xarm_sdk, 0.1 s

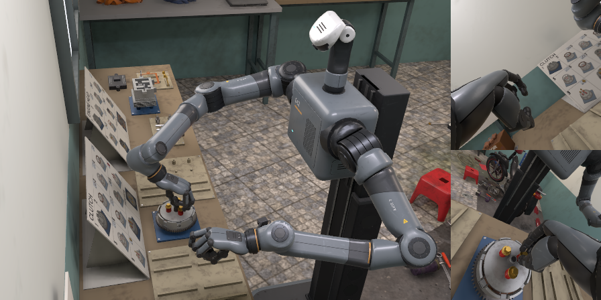R 517 -26 94, -5 3 -100, -94 33 6, 8, tips 17 34 123, 24 56 125, 6 61 125, -13 40 66. L 529 306 198, 64 -12 -75, -74 14 -66, 13, tips 17 -26 108, 26 -67 110, 6 -44 75, -13 -40 67. Base. Camera 731 1221 1154, -23 -80 -55, -97 25 4
right.set_servo_cartesian([517.4, -26.4, 93.9, 176.6, 0.3, -109.2])
right.set_gripper_position(74)
right.move_thumb(17.1, 33.8, 123.3)
right.move_index(24.3, 56.5, 125.0)
right.move_middle(5.6, 61.0, 124.8)
right.move_ring(-13.1, 40.2, 66.4)
left.set_servo_cartesian([528.7, 306.3, 198.2, -139.0, -0.2, -100.6])
left.set_gripper_position(117)
left.move_thumb(17.2, -25.7, 108.0)
left.move_index(25.8, -67.0, 109.5)
left.move_middle(5.6, -43.8, 75.0)
left.move_ring(-13.1, -40.1, 66.7)
base.move(0.0, 0.0, 0.0)

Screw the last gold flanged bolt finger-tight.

right.set_servo_cartesian([517.7, -26.1, 93.8, 176.7, 0.1, -114.5])
right.set_gripper_position(44)
right.move_thumb(17.1, 36.8, 122.3)
right.move_index(24.5, 53.5, 124.7)
right.move_middle(5.6, 58.5, 123.8)
right.move_ring(-13.1, 40.2, 65.9)
left.set_servo_cartesian([528.7, 306.5, 198.1, -139.0, -0.2, -100.6])
left.move_thumb(17.2, -25.8, 108.0)
left.move_index(26.0, -67.1, 109.5)
left.move_middle(5.6, -43.8, 75.1)
left.move_ring(-13.3, -40.1, 65.9)
base.move(0.1, 0.0, 0.0)
